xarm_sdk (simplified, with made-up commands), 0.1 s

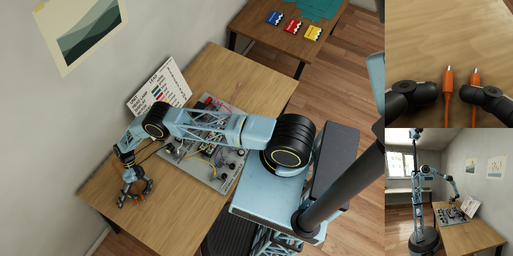R 635 136 14, -50 48 -72, 59 80 13, 23, tips 0 -24 158, 30 124 157, 0 22 160, -30 119 162. Base. Camera 167 583 1657, 19 -49 -85, -93 -38 0
arm.set_servo_cartesian([634.8, 135.9, 13.9, 169.8, -43.3, 150.7])
arm.set_gripper_position(130)
arm.move_thumb(0.0, -24.4, 158.0)
arm.move_index(30.3, 124.4, 157.0)
arm.move_middle(0.0, 22.2, 160.0)
arm.move_ring(-30.3, 118.9, 162.0)
base.move(0.0, 0.0, 0.0)

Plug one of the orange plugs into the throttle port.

arm.set_servo_cartesian([634.3, 136.2, 10.3, 169.8, -43.1, 150.6])
arm.set_gripper_position(128)
arm.move_thumb(0.0, -24.9, 157.8)
arm.move_index(30.3, 124.3, 157.1)
arm.move_middle(0.0, 22.4, 160.0)
arm.move_ring(-30.3, 124.4, 156.5)
